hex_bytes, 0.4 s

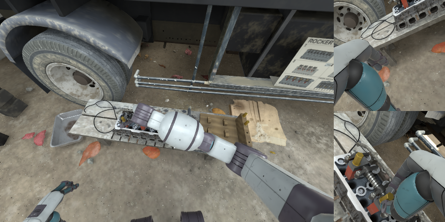R -153 669 394, 1 100 0, -33 0 95, 5, tips 24 40 152, 24 76 154, 9 56 87. L -431 696 -18, 0 100 0, 10 0 -100, 119, tips 21 13 152, 30 -130 154, 6 -130 154. Base. Head -6 55. Camera 1189, 0 82 57, 100 0 0

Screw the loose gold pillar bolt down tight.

800800800800800800FFF73A85C8038AF7A8803800800800800800800800800800000800800800800800800800800800800800800800800
